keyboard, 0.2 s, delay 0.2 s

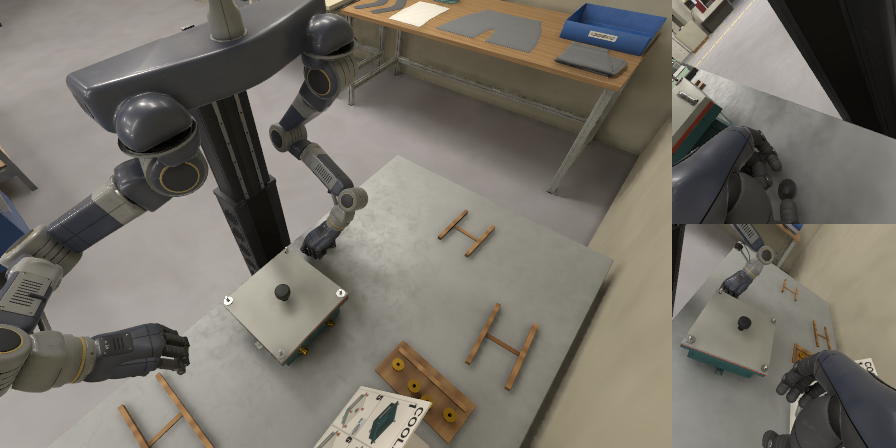R -335 595 209, 0 100 0, 85 1 53, 40, tips 15 19 124, 21 74 126, 4 74 125, -13 75 122, -28 76 109. L -99 915 660, 0 100 0, 93 0 38, 19, tips 16 -23 106, 17 -71 108, 7 -44 75, -10 -40 66, -21 -39 59. Base. Camera 916, -4 76 65, 100 5 0

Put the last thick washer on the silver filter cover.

L> d2 f2 w1
